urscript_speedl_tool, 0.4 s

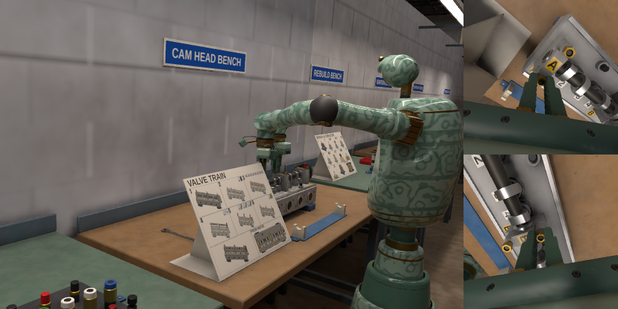R 207 340 1745, 0 100 0, -74 0 67, 12. L 136 340 1551, 0 100 0, 15 0 99, 12. Base. Camera 534, 1 16 99, 100 -6 0

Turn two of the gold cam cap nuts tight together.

speedl(in_tool([0.000, -0.001, 0.000, 0.00, 0.00, 2.16]), a=5) # right
rq_move(254) # right
speedl(in_tool([-0.001, 0.000, 0.000, -0.01, -0.01, 1.87]), a=5) # left
rq_move(254) # left
set_base([0.000, 0.000, 0.000])
